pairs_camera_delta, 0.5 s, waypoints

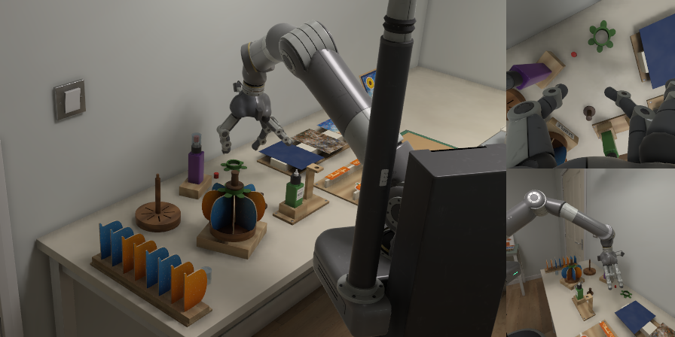R -25 -68 2105, -14 81 58, 91 -12 39, 67, tips 0 -54 176, 30 124 157, 0 36 178, -30 125 157. Base. Camera 1050, 5 -88 -46

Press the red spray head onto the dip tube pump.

position x=-41 y=+15 z=+57 rotation rx=-0.3 ry=-28.3 rz=-22.5 grip=-30 thumb thumb_x=+0 thumb_y=+21 thumb_z=+0 index index_x=+0 index_y=+0 index_z=+0 middle middle_x=+0 middle_y=-11 middle_z=+0 ring ring_x=+0 ring_y=+0 ring_z=+0 | base forward=+0 left=+0 turn_left=+0.0
